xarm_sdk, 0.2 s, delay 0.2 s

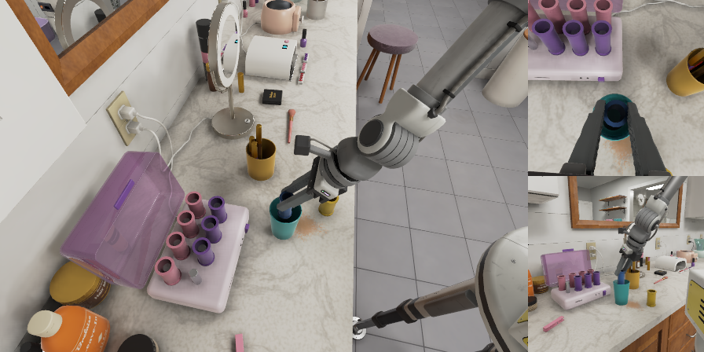R 462 288 998, 41 36 -84, 66 -75 0, 27. Camera 223 501 1484, 51 -34 -79, -54 -84 1
arm.set_servo_cartesian([462.1, 287.8, 998.4, -179.9, -33.2, 41.0])
arm.set_gripper_position(289)

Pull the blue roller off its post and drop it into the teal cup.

arm.set_servo_cartesian([462.8, 288.1, 980.4, -179.9, -33.3, 41.0])
arm.set_gripper_position(0)
